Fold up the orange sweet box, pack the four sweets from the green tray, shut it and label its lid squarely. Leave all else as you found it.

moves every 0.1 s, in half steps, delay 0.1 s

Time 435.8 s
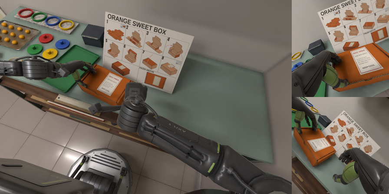C563 R493624312500599514502486599052t515513625i521581625m504580625r488581622l472583609e556570238 L439641347534594497468508406063t515492624i521414626m504414625r487402622l474417611e337594318

Lr499517500
hold
Lr499506500
Lr499504501
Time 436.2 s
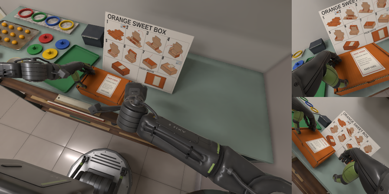C563 R493624312500599514502486599052t515513625i521581625m504580625r488581622l472583609e556570238 L438641346534594497470508405064t515493624i521414626m504414625r487419621l474417611e337594318

L492498499492500499500r499502501
L485466512491500495500r499501501
Re500500500 L478448533490500486500r499500500e472478482
L476456553487502475500r500495500e466490476
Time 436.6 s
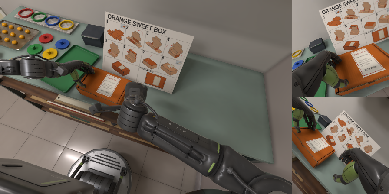C563 R493625312500599514502486599052t515513625i521581625m504580625r488581622l472583609e556570238 L437638347535593494470505405064t515493624i521414626m504414625r486421622l474416611e336593317

L473476567485502468500r501494500e469506479
L474484571484500467500r501494500
L479488575485500468500l499497499
L489494572488500466500
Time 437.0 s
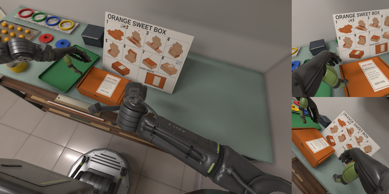C563 R493624312500599514502486599052t515513625i521581625m504580625r488581622l472583609e556570238 L433631360554582484469501405064t515493624i521414626m504414625r487415622l474416611e329592312

L502496570488500466500l499495498
L519504570488500466500
L534512570489500465500
L542516569489500465500l499497499
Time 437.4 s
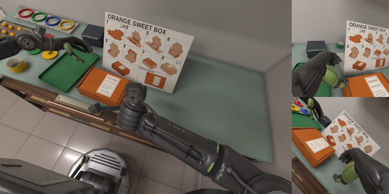C563 R493624312500599514502486599052t515513625i521581625m504580625r488581622l472583609e556570238 L434631377573564476469499405064t515493624i521414626m504414625r487413622l474416610e334600315

L535514554492498472500
L517506525496498486500
hold
Ll499495499
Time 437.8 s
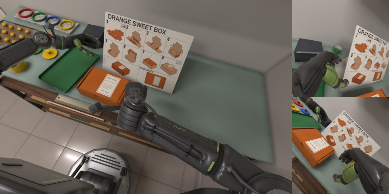C563 R493625313500599514502486599052t515513625i521581625m504580625r488581622l472583609e556570238 L441633388584547473469499405064t515493624i521414626m504414625r487413622l473416611e345611319

L499496497
Ll499497499
L506500500l500498499
L518506504l500498499
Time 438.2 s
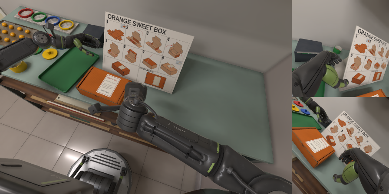C563 R493624312500599514502486599052t515513625i521581625m504580625r488581622l472583609e556570238 L441633388584547473470499405064t515493624i521414626m504414625r487413622l473413610e345611319

L527508507l499496499
L530508504
L530506499l499496499
L528506492l500499500
